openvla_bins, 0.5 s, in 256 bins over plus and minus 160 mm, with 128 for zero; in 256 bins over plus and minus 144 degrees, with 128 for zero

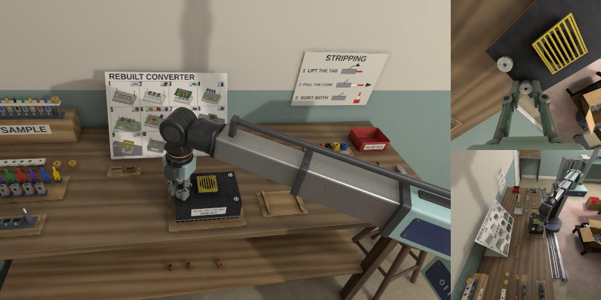R -128 118 846, -9 76 64, 89 35 -29, 23. Base. Camera 753, 9 -76 -64

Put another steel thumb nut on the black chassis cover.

127 128 128 123 171 164 0 128 128 128
